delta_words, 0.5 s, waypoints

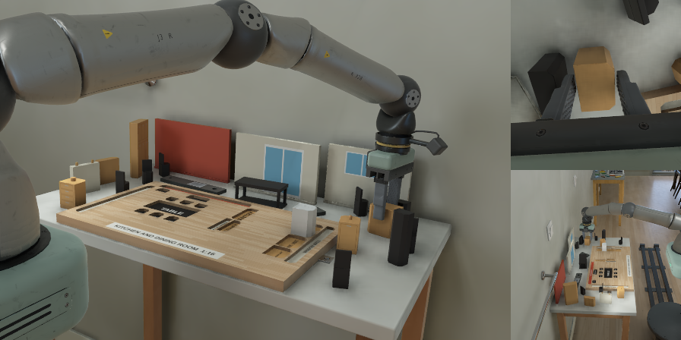R 271 311 925, 0 100 0, -64 0 -77, 46. Base. Camera 360, 1 25 97, 100 -5 0

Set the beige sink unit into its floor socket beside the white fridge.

R up 15 near 1 close 20
